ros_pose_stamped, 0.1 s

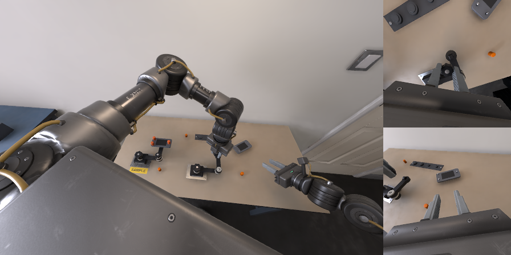R 498 -198 111, 53 62 -57, 77 -64 1, 34. L 445 47 108, 1 -1 -100, -30 -96 0, 28. Head 25 52. Camera 119 32 700, 56 26 -78, 43 -90 0
right_pose: {position: {x: 0.4980, y: -0.1977, z: 0.1110}, orientation: {x: -0.803, y: -0.377, z: -0.420, w: 0.192}}
right_gripper: {position: 0.0335}
left_pose: {position: {x: 0.4446, y: 0.0466, z: 0.1083}, orientation: {x: 0.989, y: -0.150, z: 0.004, w: 0.003}}
left_gripper: {position: 0.0277}
head: {pan: 0.440, tilt: 0.900}

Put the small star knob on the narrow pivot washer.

right_pose: {position: {x: 0.4980, y: -0.1980, z: 0.1115}, orientation: {x: -0.803, y: -0.377, z: -0.420, w: 0.191}}
left_pose: {position: {x: 0.4020, y: 0.0180, z: 0.1183}, orientation: {x: 0.997, y: -0.076, z: -0.001, w: 0.003}}
left_gripper: {position: 0.0219}
